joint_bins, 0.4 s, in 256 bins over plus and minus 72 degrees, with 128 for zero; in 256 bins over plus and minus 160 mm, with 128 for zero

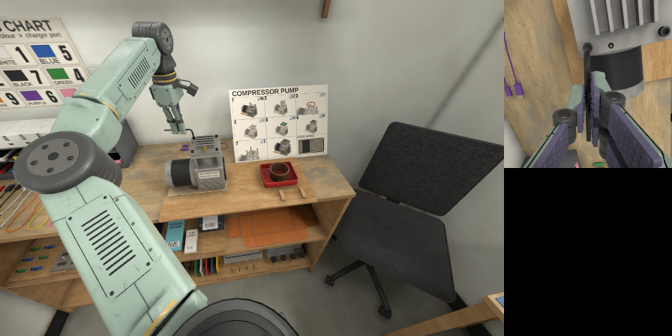R joints -43 108 78 61 80 108 82, 828 108 224, 0 0 -100, -97 25 0, 4. Torso joints 616. Base. Head -11 42. Camera 237 -17 552, 72 -14 -67, -20 -98 0

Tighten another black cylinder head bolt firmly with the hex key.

131 128 129 124 129 129 147 0 128 128 128 128 128 128
